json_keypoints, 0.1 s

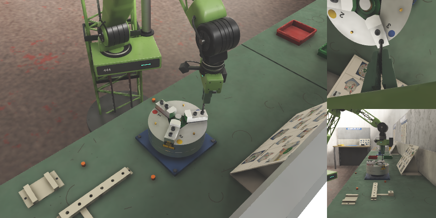R 787 212 186, 1 0 -100, -98 17 -1, 6. Base. Camera 1393 -103 838, -67 19 -72, 25 97 2
{"arm": {"points": [785.9, 211.9, 305.8, 799.2, 209.5, 185.9, 774.0, 214.0, 185.7]}, "base": [0.0, 0.0, 0.000]}

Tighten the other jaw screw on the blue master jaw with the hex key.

{"arm": {"points": [786.4, 211.9, 305.8, 796.8, 210.1, 185.8, 777.1, 213.3, 185.7]}, "base": [0.1, -0.1, 0.000]}
